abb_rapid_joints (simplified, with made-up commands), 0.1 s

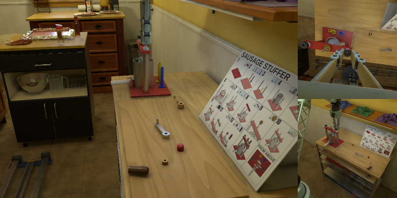R joints -15 35 87 0 59 -165, 829 221 1139, 0 0 -100, 1 -100 0, 29. Torso joints 147. Base. Camera 656 -946 1378, 14 90 -41, 99 -16 -1
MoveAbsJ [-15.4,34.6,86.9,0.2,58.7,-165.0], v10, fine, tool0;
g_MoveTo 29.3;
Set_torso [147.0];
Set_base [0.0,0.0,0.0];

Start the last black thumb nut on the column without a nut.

MoveAbsJ [-15.4,34.6,87.0,0.1,58.5,-164.9], v30, fine, tool0;
g_MoveTo 0.5;
Set_base [0.1,0.0,0.0];
